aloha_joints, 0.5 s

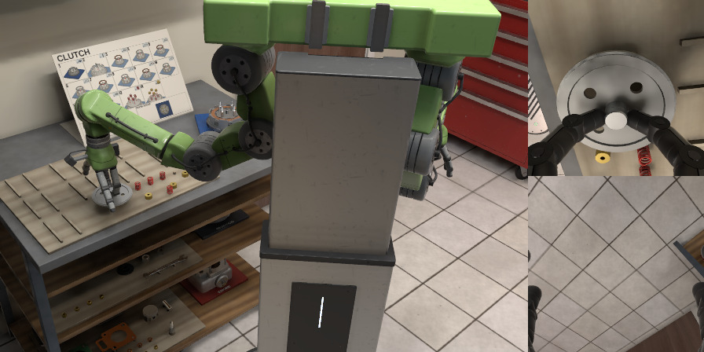R joints 20 -38 63 93 106 164 -5, 349 -296 86, 0 0 -100, 0 100 0, 126, tips 18 -74 147, 18 74 147, -18 74 147, -18 -74 147. L joints 76 -18 62 68 123 144 -96, 173 575 63, -1 1 -100, 80 60 0, 126, tips 18 98 131, 18 -104 128, -18 -15 145, -18 16 144. Torso joints 728. Base. Camera -1082 102 976, 83 3 -55, 6 -100 3
[1.326, -0.321, 1.083, 1.179, 2.139, 2.514, -1.683, 1.00, 0.018, 0.098, 0.131, 0.018, -0.104, 0.128, -0.018, -0.015, 0.145, -0.018, 0.016, 0.144, 0.355, -0.665, 1.103, 1.623, 1.842, 2.865, -0.084, 1.00, 0.018, -0.074, 0.147, 0.018, 0.074, 0.147, -0.018, 0.074, 0.147, -0.018, -0.074, 0.147, 0.728, 0.000, 0.000, 0.000]

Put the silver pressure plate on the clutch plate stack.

[1.115, -0.369, 1.123, 1.219, 2.080, 2.592, -1.573, 1.00, 0.018, 0.098, 0.131, 0.018, -0.105, 0.126, -0.018, -0.004, 0.140, -0.018, 0.005, 0.141, 0.356, -0.665, 1.103, 1.623, 1.843, 2.865, -0.084, 1.00, 0.018, -0.074, 0.147, 0.018, 0.074, 0.147, -0.018, 0.074, 0.147, -0.018, -0.074, 0.147, 0.728, 0.000, 0.000, 0.000]
